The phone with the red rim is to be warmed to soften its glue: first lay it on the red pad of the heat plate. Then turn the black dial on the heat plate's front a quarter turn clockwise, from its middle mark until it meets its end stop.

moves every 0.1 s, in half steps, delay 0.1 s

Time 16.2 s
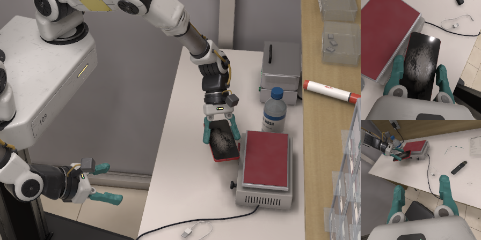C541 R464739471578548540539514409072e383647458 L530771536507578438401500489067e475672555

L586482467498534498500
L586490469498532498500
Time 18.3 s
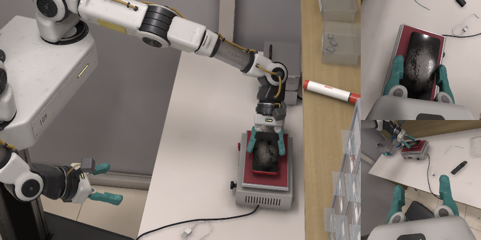C541 R464739471578548540539514409072e383647458 L553773527492578438401500513067e485702568

L496514503
L498510502
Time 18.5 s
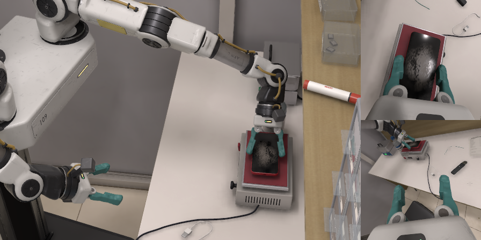C541 R464739471578548540539514409072e383647458 L553775526492578438401500513067e485704569

L498504502
L498502502
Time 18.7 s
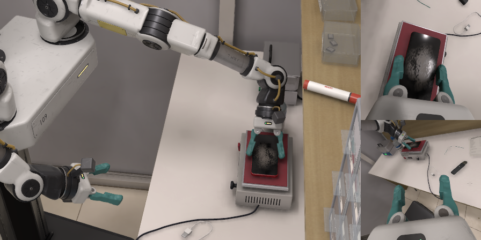C541 R464739471578548540539514409072e383647458 L553776526492578438401500513067e485705569

hold
hold
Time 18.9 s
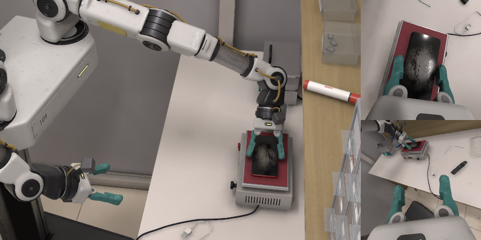C541 R464739471578548540539514409072e383647458 L553776526492578438401500513067e485706570

hold
R515506516500500500460 L496498503500500500510
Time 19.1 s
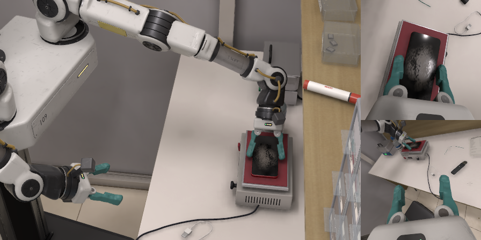C541 R464739471578548540539514409072e383647458 L553777526492578438401500513067e485706570

R533512529498502500460
R556524541492506501460
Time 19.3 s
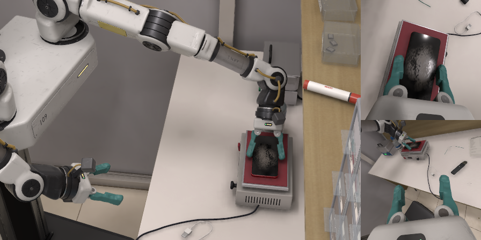C541 R466740473578548540538514409072e384649455 L553777527492578438401500513067e485706570

R567532547489510504500e515572447
R564536550487510506469e553548464
